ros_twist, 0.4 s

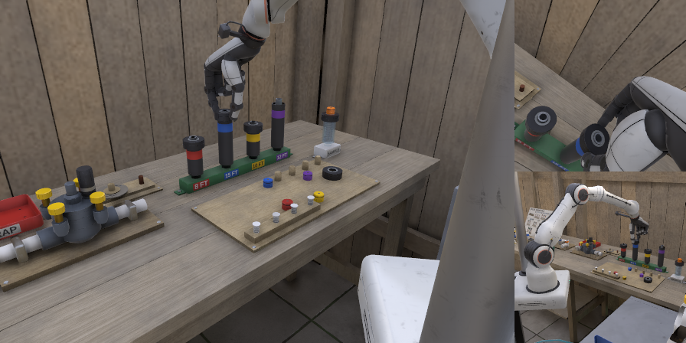R 647 488 970, 0 0 -100, 62 78 0, 32, tips 24 30 176, 20 104 178, 9 63 99, -14 59 88, -31 58 79. Base. Camera -270 280 1218, 90 12 -41, 13 -99 1

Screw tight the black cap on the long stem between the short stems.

twist: {linear: {x: 0.000, y: 0.000, z: 0.000}, angular: {x: 0.00, y: 0.00, z: 0.00}}
gripper: {position: 0.023}
thumb: {thumb_x: -0.072, thumb_y: 0.023, thumb_z: 0.000}
index: {index_x: 0.071, index_y: -0.024, index_z: 0.000}
middle: {middle_x: 0.000, middle_y: 0.000, middle_z: 0.000}
ring: {ring_x: 0.000, ring_y: 0.000, ring_z: 0.000}
little: {little_x: 0.000, little_y: 0.000, little_z: 0.000}
cmd_vel: {linear: {x: 0.000, y: 0.000}, angular: {z: 0.000}}
